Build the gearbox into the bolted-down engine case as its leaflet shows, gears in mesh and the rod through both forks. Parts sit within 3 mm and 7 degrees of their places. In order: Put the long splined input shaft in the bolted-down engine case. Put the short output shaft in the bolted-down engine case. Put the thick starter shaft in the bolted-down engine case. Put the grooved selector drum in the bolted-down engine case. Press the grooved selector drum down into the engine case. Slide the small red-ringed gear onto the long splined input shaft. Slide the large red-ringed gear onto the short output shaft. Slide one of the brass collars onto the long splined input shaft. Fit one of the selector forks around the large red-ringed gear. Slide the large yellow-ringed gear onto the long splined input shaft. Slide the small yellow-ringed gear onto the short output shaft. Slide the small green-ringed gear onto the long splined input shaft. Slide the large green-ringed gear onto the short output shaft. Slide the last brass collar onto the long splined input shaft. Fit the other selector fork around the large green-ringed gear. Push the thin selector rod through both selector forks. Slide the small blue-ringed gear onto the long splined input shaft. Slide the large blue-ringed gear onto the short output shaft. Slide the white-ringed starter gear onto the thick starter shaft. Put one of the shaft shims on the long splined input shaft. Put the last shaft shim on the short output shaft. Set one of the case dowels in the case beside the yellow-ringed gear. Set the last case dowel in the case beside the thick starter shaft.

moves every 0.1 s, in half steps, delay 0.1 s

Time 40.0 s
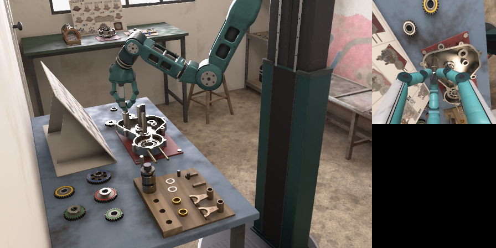C525 R439630571498600498588501452010t500487652i512507652m489507653e515599556

Rt499522487i473486480m528481478
Rt499522487i473486480m528481478
R500502500t499512494i485492491m515489490
Rt500500501i499500500m501500500
Rt500499500i501500500m499500500
Rt500499500i501501500m499501500
Rt500499499i501501500m499501500
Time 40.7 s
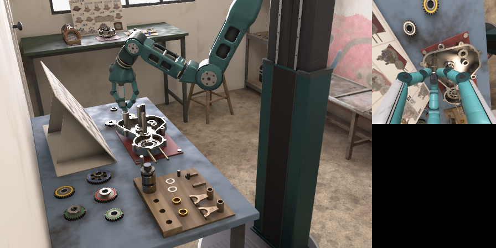C525 R439630571498600498588501452013t500485653i513508652m487508653e515599556

Rt500498499i502501499m498501499
Rt500491499i508505500m492505499
Rt500485499i512507500m488507499
Rt500483500i515509501m485509500
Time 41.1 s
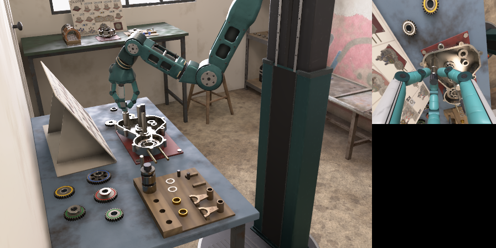C525 R439631571499600498588500452020t500481652i516509652m484509652e515599556

Rt500488500
Rm493504500
hold
hold
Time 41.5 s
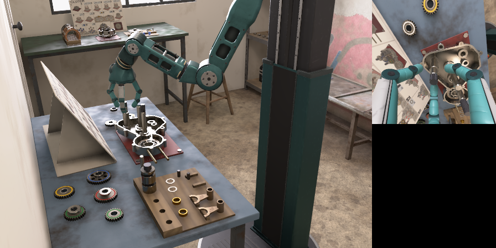C525 R439631571498600498588500452054t500464652i530517653m470517652e515599556

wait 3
R499492496
R500478488
R496470466
R492472434
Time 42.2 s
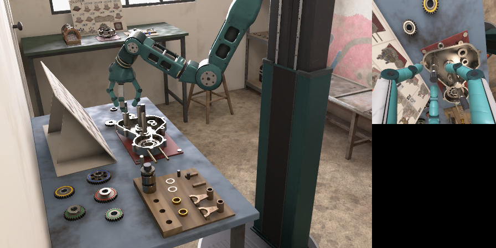C525 R439629570498600498588500452056t500464652i531518653m469518652e515598556

R491482408502498498500
R494492393
R503498389502500498500
R516500389502500498500
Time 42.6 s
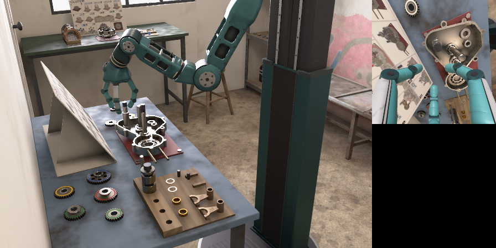C525 R437625553499600499588500453056t500464652i531518653m469518652e512597550

R526500391
R533500394
R539500397
R544500398
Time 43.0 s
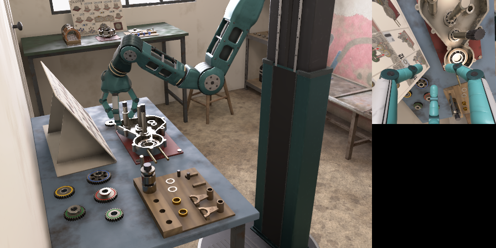C525 R441625533500600500588500453056t500464652i531518653m469518652e513597540

R546500398
R546500398
R546500400
R546500400
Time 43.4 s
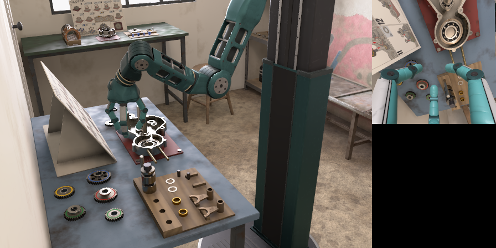C525 R451625509500600500588500453056t500464652i531518653m469518652e517597532

R546500400
R546500400
R545502406
R539504417500502500500
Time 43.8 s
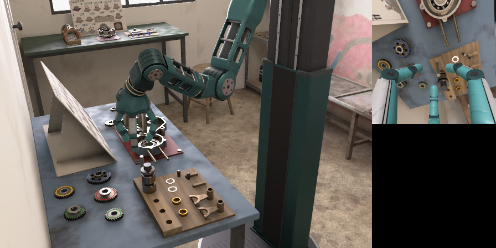C525 R461625489500600500588500453056t500464652i531518653m469518652e520595522

R530508435
R518512458
R510516478
R504512491
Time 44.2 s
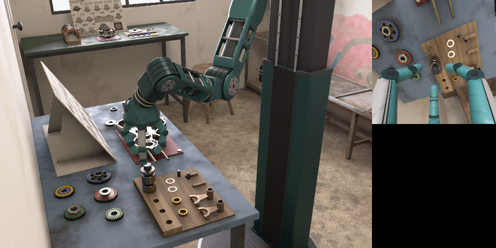C525 R468626475500600500588501452056t500464652i531518653m468518652e521592515

R502506498
hold
hold
hold
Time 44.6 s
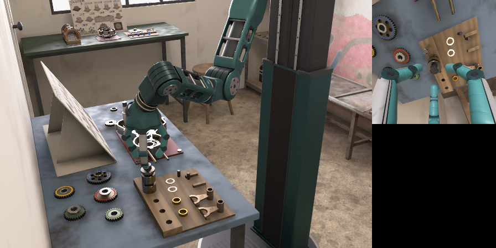C525 R468628473500600500588500452056t500464652i531518653m468518652e522592514

R500518500
R500538502
R500552502500500498500
R500554500
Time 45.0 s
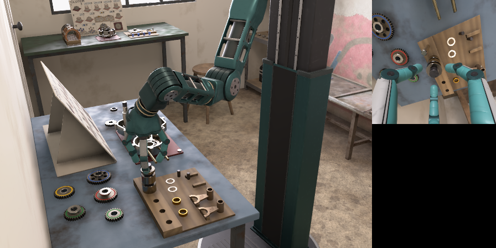C525 R468633473500600500588500452056t500464652i531518653m468518652e522593515

R500544500
R500530500
R500514500
hold
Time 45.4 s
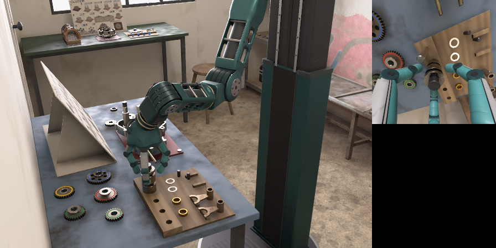C525 R468641473501600500588499452056t500464652i531518653m468518652e523594517

hold
Rt500502500i497498499m502499500
Rt500504500i495497499m504498500
Ri495497500
Rt500504500m504498500
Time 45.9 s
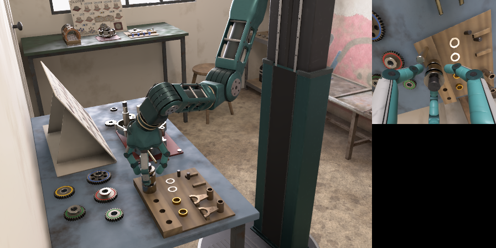C525 R468641473501600500588499452050t500467652i528516652m471517652e523594517

Rt500504500i496498500m504498500
Ri496498500m504498500
Rt500503501i496498500m504498500
Rt500503501i496498500m504498500
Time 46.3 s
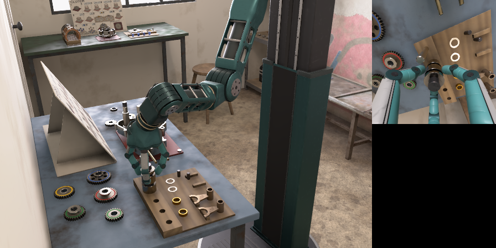C525 R468641473501600500588499452040t500471652i524514652m475514652e523594517

Rt500504500i501500500m504498500
R500502500t500501500i499499500m501500500
Rt500509496i487493494m511494495
Rt500516493i478487489m519489490
R500498500t500517493i478487488m521488489
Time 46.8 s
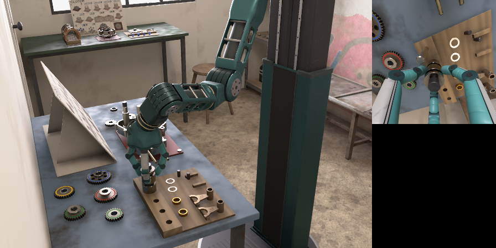C525 R468642473501600500588499452035t500474652i522513652m478513652e523594517

R500482500m520489490
R500460502
R501426506t500518492i476486487m522487488
R505402515500498500500t500520491i473485485m525486486
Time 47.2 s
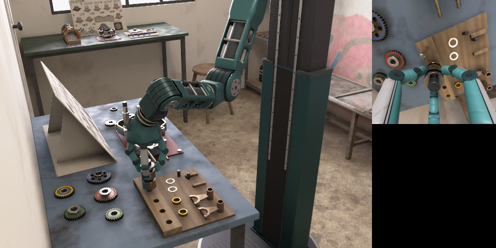C525 R468637474501600500588499452034t500475652i522513652m478512652e523594517

R512400530500488500500t500522489i471483482m528485483
R517418548500478500500
R523440565500468500500
R524454575500464500500
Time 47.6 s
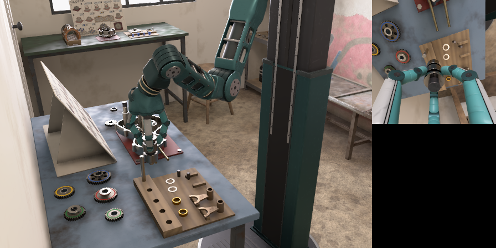C525 R471619481500600499592499462033t500475652i522513652m479512652e523594518

R531470588502464500500
R536480601502468500500
R535490609500478500500
R531494612500486500500
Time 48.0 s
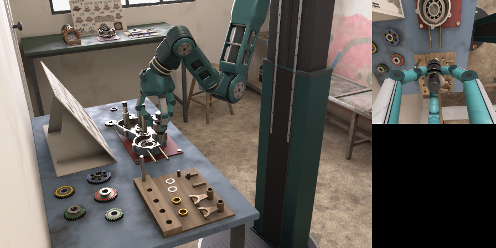C525 R477613500500600500599500485033t500475652i522513652m479512652e528600529

R524498616
R514498617502504500500
R501498614502516500500
R492498609500526500500
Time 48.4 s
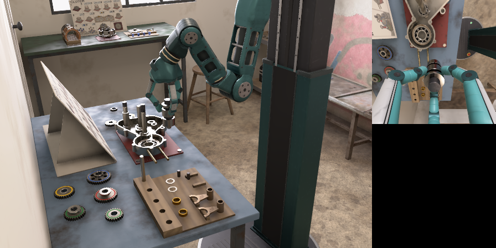C525 R481613524500600499599500487033t500475652i522513652m479512652e536604543

R481498603500532500500
R474498599502538500500
R468498590502538502500
R463500582502536502500m528485484
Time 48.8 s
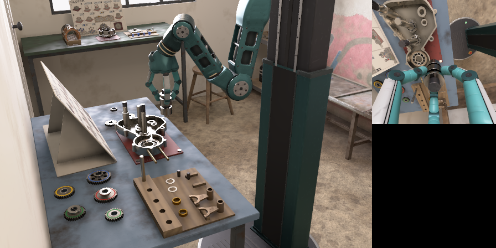C525 R478613545500600499593499464033t500475652i522513652m479512652e537605548

R455502586502528502500m528486484
R450506593502520500500m528486484
R449520595500514500500m528486484
R450536593500512500500m528486484
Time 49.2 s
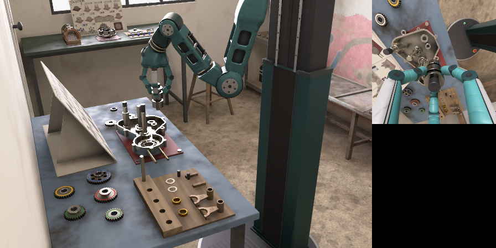C525 R469614563500600499586500448033t500475652i522513652m479512652e531604552

R462554577502508502500m528486484
R472564554502506502500m528486484
R485560527m528486484
R492544510m528486484
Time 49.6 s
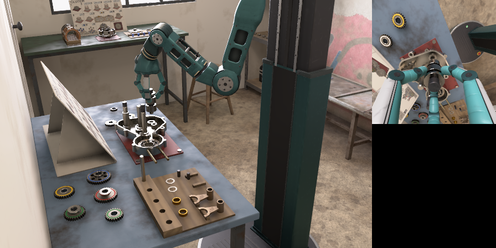C525 R461626578501600499583499444033t500475652i522513652m479512652e530604556

R496526501m528486484
R498514500m528486483
R500504500m528486483
Rm528486484
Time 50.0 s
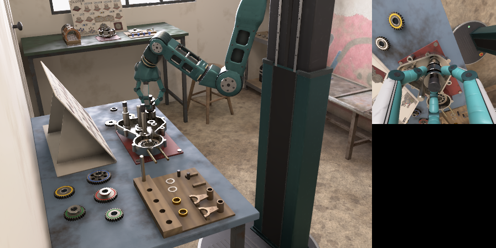C525 R461632578500600500583500444033t500475652i522513652m479512652e533604556

Rm528486484
Rm528486484
Rm528486483
Rm528486483
R500498500m528486483
R500502500m528486484
R502508500m528486484
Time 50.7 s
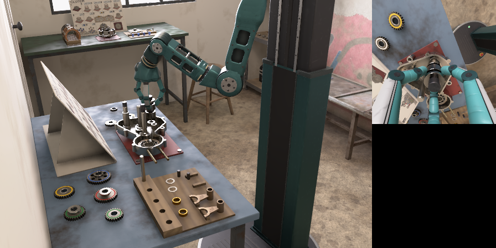C525 R461632578500600500583500444033t500475652i522513652m479512652e533604556

R502514500m528487483
R502516500m528487483
R502516500i470484482m528487483
R500514500i470484482m528487484
